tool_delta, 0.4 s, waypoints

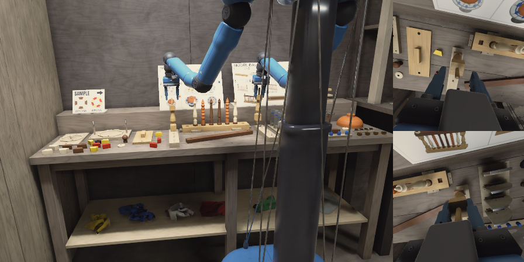R 378 256 1660, -4 98 19, 100 2 10, 35. L -151 246 1594, -1 99 10, 100 0 9, 53. Base. Camera 478, -1 27 96, 100 3 0

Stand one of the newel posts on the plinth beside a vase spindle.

R566449515509490502490 L500500501 B500500500
